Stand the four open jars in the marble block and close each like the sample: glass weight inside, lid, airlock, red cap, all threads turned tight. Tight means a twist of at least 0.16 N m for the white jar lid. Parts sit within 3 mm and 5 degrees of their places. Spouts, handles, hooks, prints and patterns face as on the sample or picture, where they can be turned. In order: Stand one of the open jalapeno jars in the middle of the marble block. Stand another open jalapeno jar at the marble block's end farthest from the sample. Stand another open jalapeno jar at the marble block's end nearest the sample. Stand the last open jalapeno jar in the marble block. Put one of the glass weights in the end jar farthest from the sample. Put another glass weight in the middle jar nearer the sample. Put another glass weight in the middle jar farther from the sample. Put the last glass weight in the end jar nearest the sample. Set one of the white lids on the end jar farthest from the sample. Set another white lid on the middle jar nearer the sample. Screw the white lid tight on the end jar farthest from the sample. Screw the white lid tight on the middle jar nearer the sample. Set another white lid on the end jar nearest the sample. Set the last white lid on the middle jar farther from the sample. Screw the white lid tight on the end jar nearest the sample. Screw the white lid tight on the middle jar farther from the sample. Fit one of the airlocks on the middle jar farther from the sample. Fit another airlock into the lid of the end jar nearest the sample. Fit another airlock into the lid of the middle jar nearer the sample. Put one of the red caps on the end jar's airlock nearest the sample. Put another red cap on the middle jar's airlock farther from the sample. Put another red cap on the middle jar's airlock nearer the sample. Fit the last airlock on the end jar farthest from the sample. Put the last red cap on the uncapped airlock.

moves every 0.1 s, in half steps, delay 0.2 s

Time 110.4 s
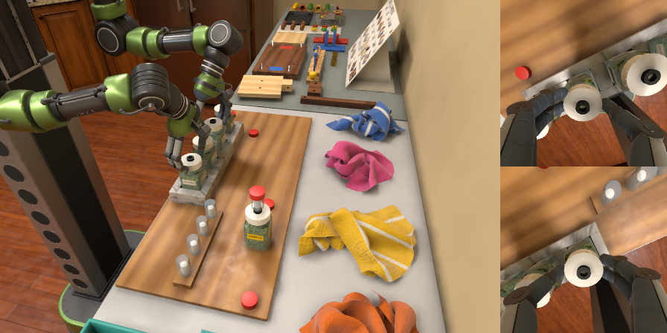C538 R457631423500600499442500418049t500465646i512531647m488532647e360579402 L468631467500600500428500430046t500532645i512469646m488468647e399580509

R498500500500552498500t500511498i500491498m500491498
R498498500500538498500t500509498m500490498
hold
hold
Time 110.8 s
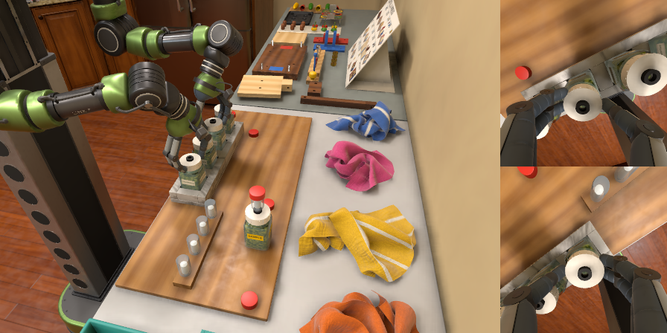C538 R457631423500600499426500433046t500468645i512531646m488532647e358579402 L468631467500600500428500430046t500532645i512469646m488468647e399580509

hold
hold
Rt500506499i500493499m500492499 Lt500492499i500507499m500507499
R498498502500500500500t500502500i500498500m500497500 Lt500497500i500502500m500502500
Rt500499500i500501500m500501500 Lt500501500i500499500m500499500
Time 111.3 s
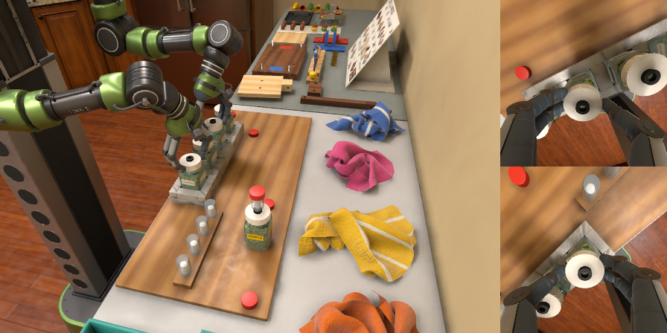C538 R457631423500600499421500439047t500468645i512531647m488533647e357579402 L468631467500600500428500430047t500533645i512469647m488468647e399580509

R498496502t500498500i500502500m500502500 L496496503500500500500t500502500i500498500m500498500
R498482502t500497500i500503500m500503500 L498482502500492500500t500503500i500497500m500497500
R498460500500502500500t500496500i500503500m500503500 L498464500500482500500t500503500i500496500m500496500
R499432494500504500500t500497500 L499446496498472500500t500503500
R499412484t500504501i500496500m500495500 L498440490498468500500t500496500i500505500m500505500
R499412465500506500500t500511501i500490500m500488500 L498446488500472500500t500489500i500511500m500512500
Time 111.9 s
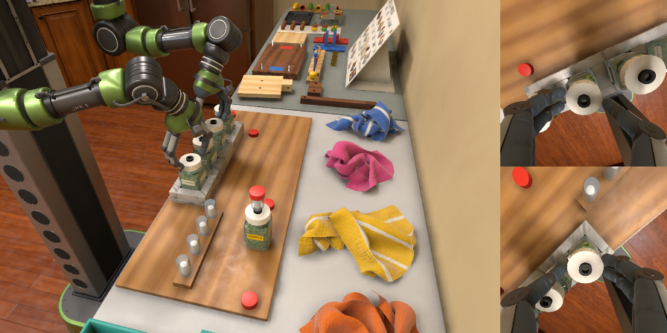C538 R457628423500600499420500440054t500464645i512535647m488536647e357579402 L468628467500600500432500426054t500536645i512465647m488464647e399580509

R501428443500510500500t500503500i500497500m500497500 L498454482500482500500t500497500i500502500m500503500
R502462416500514500500t500502500i500498500m500497500 L500460467500494500500t500498500i500502500m500503500
R503492393500518500500t500502500i500499500m500498500 L502462447500504500500t500499500i500501500m500502500
R505518379500520500500t500507499i500495499m500494499 L502476416500514500500t500493499i500506499m500506499
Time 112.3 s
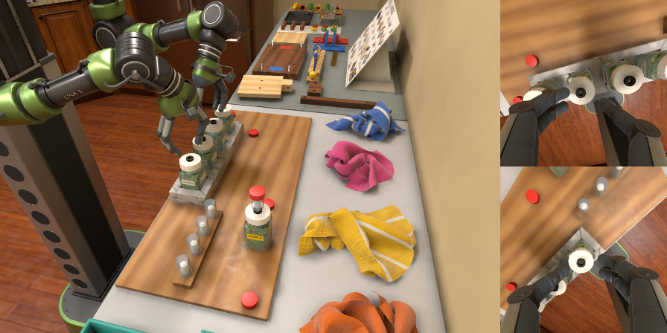C538 R458615417501600500418500443043t500470646i512529647m488530647e359579402 L468619465500600500444500417043t500531645i512471647m488470647e398580509

R505532373500520500500t500503500i500496500m500496500 L501494392500520500500t500497500i500503500m500504500
R507538370498520500500t500503499m500497499 L501514373500524500500t500498500i500502500m500503500
R505542371498520500500t500506499i500495499m500494499 L502528367500526500500t500495499i500505499m500506499
R505542371498520500500t500501500i500499500m500498500 L502534365500526500500t500499500i500502500m500502500
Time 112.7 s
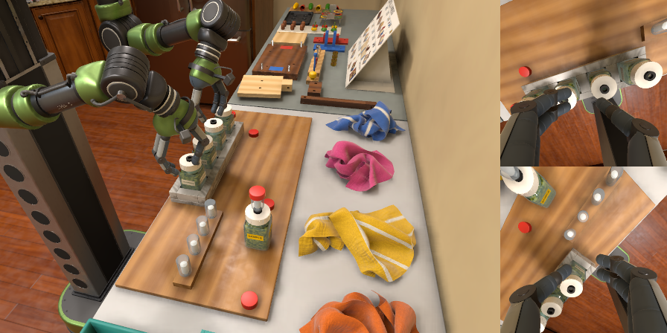C538 R459618395500600500412500453034t500474645i512526647m488526647e360579405 L468617448500600500436500423035t500527645i512474647m488475647e406579504

R505542371498520498500t500498501m500500501 L502536365498526498500t500495499i500504499m500504499
R506540374500520498500t500497501 L502536365498526498500t500501501i500499501m500498500
R505540381498520498500m500501500 L502536365498526498500
R502538398498516500500 L502536367498526500500
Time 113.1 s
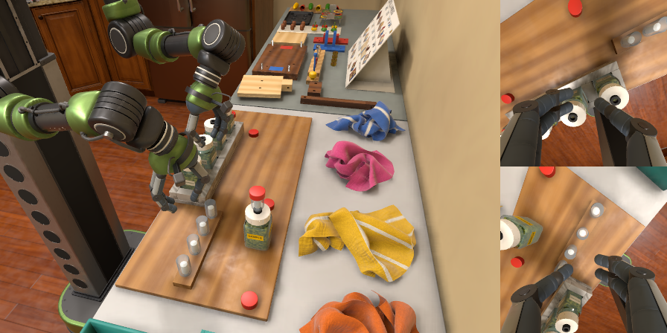C538 R460624376500600500407500462032t500475645i512524646m488524647e364580404 L469622429500600501427501432028t500523645i512477646m488478646e414577496

R502536416498514500500 L501536373498526500500i500499500
R501532443 L501536392498522500500
R501526465500506500500 L501534412498518500500
R499516486 L501530441498512498500
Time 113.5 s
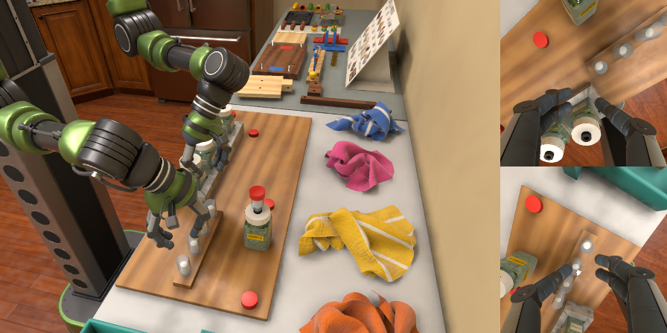C538 R461631360500600500404500471032t500475646i512524647m488524647e370580401 L470628407500600501418500443032t500525646i512476647m488476646e423571481

L499524464498508498500
L499516484
hold
R498498502
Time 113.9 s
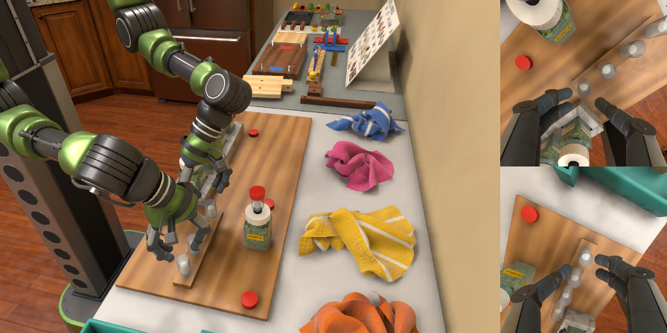C538 R461634356500600500404500473032t500475646i512524647m488524647e372579400 L470634396500600500414500449032t500525646i512475647m488476646e429564470

hold
L498498502
hold
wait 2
R499498506
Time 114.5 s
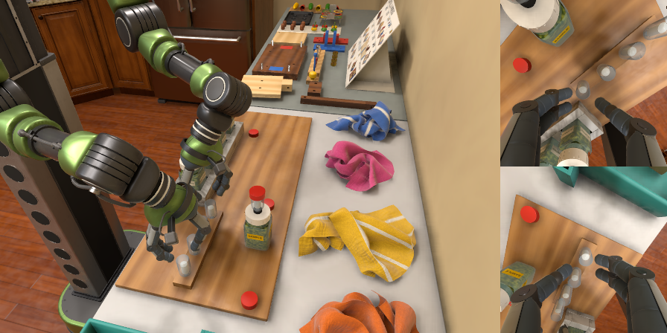C538 R461634356500600500404500473032t500475646i512524647m488524647e372579400 L470634396500600500414500450032t500525646i512475647m488476646e429564470

hold
hold
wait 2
R496514503 L498516502
R495530503500502500500 L498532500
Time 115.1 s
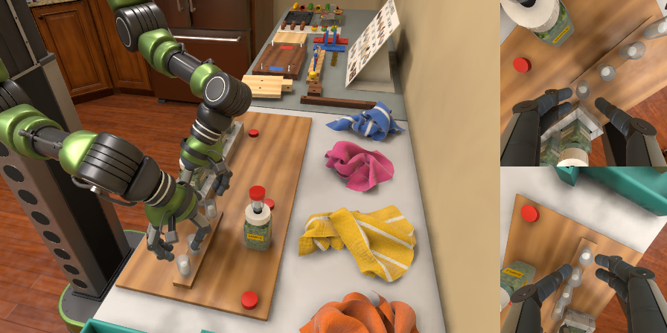C538 R461634357500600500404500473032t500475646i512524647m488524647e372579400 L470634396500600500414500450032t500525646i512475647m488476646e429564470

R495544503 L498544500
R496546501t500504500i500496500m500496500 L498546502500500502500t500496500i500505500m500504500
R498540500t500505500i500495500m500495500 L498540502t500495500
R498530500t500505500i500495500m500495500 L498528502t500495500i500505500m500504500
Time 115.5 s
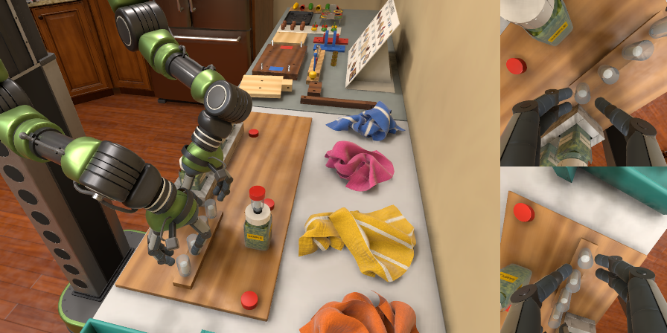C538 R461639357500600500404500474032t500475646i512524647m488524647e372580400 L470639396500600500414500450032t500525646i512476647m488476646e430563469

R498516502t500505500i500495500m500495500 L498514502t500495500i500505500m500504500
Rt500505500i500495500m500495500 Lt500495500i500505500m500504500
Rt500501500i500495500m500495500 Lt500499500i500505500m500504500
Rt500506497i500495498m500495498 Lt500496498i500503498m500503499
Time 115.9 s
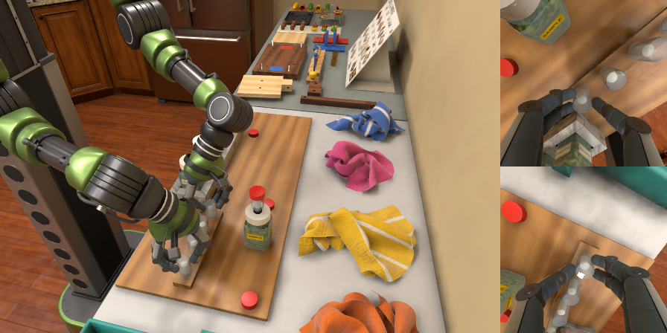C538 R461644356500600500404500474021t500481646i512519647m488519647e372579400 L470644396499600500414500450021t500519646i512481647m488480646e432561467

Rt500514494i500491496m500491496 Lt500488495i500508496m500508497
Rt500520491i500487494m500487494 Lt500481492i500513495m500512495
Ri500486495 Lt500481492i500514495m500513495
Lm500514495
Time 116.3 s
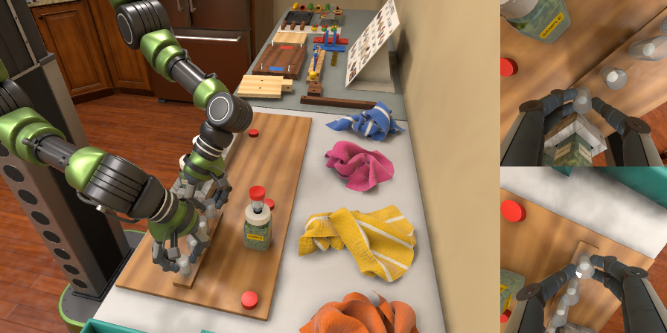C538 R460644357500600500404500474018t500482645i512517646m488517646e372579400 L470644396499600500414500450018t500518645i512483646m488482646e432561467

R498490502t500517493m500486495 L498488502t500483493
R498476502 L498468502
R499454506 L497436507500498498500
R498430511498498500500 L499404515500494498500
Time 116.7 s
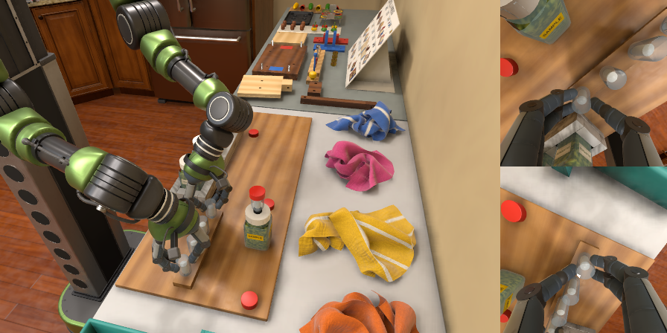C538 R461643357500600500404500474017t500483644i512518646m488517646e372580400 L470643396499600500414500450017t500517644i512483646m488482646e432561467

R498414523498496500500 L497386535500486500500
R496406542498494500500 L496386562500474500500
R494412564500492500500 L494404585502462500500
R492424585500488502500 L494428601502454500500
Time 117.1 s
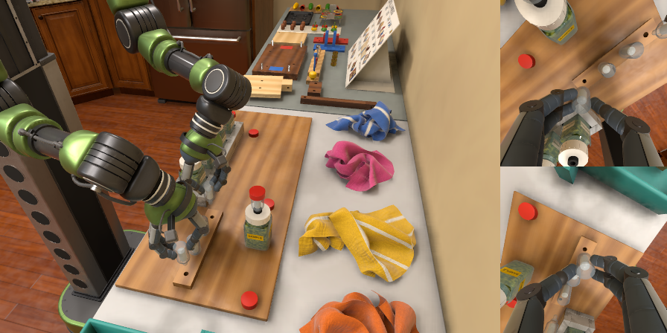C538 R461633358500600499404500473017t500483644i512518646m488517646e371580401 L470629398500600500416500446017t500517644i512483646m488482646e428565472

R494442601500486502500 L495450609502450500500
R493458609498484502500 L494466611502450500500
R492470616498484502500 L495474611502450500500
R492474616500482502500 L495476609504450499500
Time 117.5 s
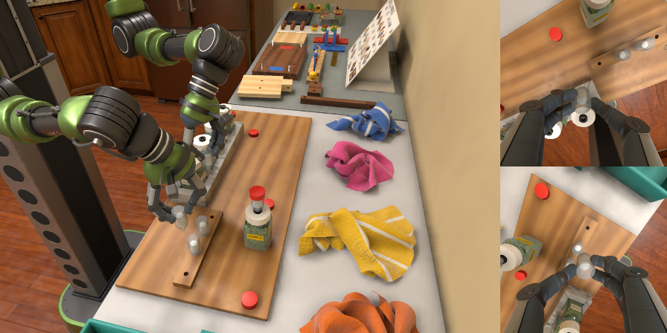C538 R460620374499600499406499465017t500483644i512518646m488517646e366580404 L469616416501600501435501424017t500517644i512483646m488482646e418574488

R492476616500482502500 L495476609504450499500
R492476616500482502500 L495476607504450499500
R492476616500482502500 L495478609502450500500
R493476618500482502500 L495478609502450500500
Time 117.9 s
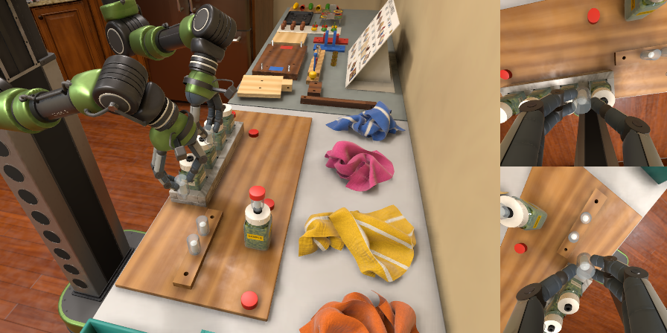C538 R459617390498600498410498457017t500483644i512518646m488517646e362579404 L469613432500600502455502411017t500517644i512483646m488482646e411577497

R492478614500484502500 L493480609502450500500
R493480607500484502500 L493482609504450499500
R492486595500486502500t500516494i500485494 L494492603504452499500
R494494581500488502500 L496504595504456499500
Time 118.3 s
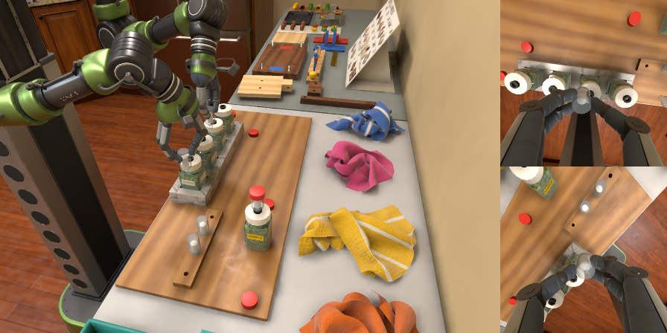C538 R458613409497600497414496449017t500483644i512518646m488517646e361579403 L469610450500600503482503402017t500517644i512483646m488482646e402579506

R496502560 L496516574502466500500
R496508540500494500500 L496524550502478500500
R496510523 L497524525502488498500
hold
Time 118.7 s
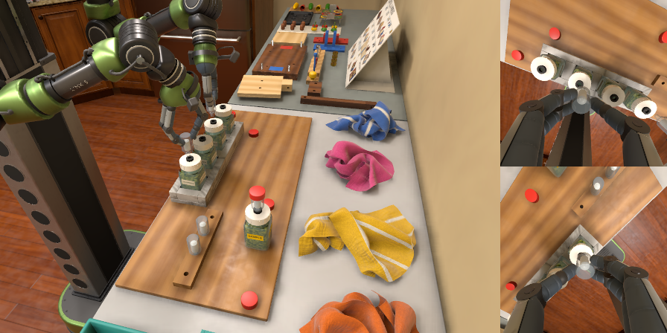C538 R457612423497600497418495443017t500483644i512517646m488517646e362579402 L468611465499600504507504400017t500517644i512483646m488482646e391579512

L498508502
R498500500502500500500
hold
hold
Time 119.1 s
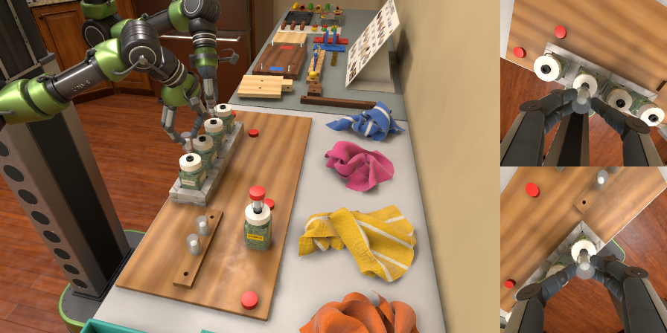C538 R457613424497600497418495442017t500483644i512517646m488517646e362579402 L468613467500600504509504401017t500517644i512483646m488482646e389579512

Lt500484493m500515494
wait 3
R498498498
R498500498 L498498498
hold
R498500498
